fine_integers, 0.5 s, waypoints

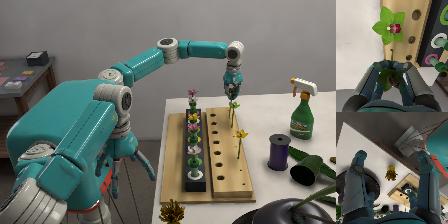R 271 -261 310, 0 0 -100, 0 100 0, 126, tips 0 -73 123, 72 0 123, 0 72 123, -72 0 123. L 503 503 160, -5 4 -100, -59 -81 0, 3, tips 0 7 123, 8 0 124, 0 -9 124, -8 0 124. Base. Camera 562 -931 869, -21 85 -47, 98 20 -7
27091,-26084,30976,-12,-31375,-11,12610,0,-7255,12322,7237,0,12328,0,7238,12328,-7237,0,12328,50339,50251,16007,-29662,9643,961,262,0,682,12344,796,0,12430,0,-920,12434,-765,0,12428,0,0,0

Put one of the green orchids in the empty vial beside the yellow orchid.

27047,-26087,30983,-10,-31382,-13,12610,0,-7253,12323,7235,0,12329,0,7235,12329,-7235,0,12329,44778,44134,23509,-29783,9712,731,0,0,-366,11738,-661,0,11425,0,879,11375,697,0,11421,2,0,-1
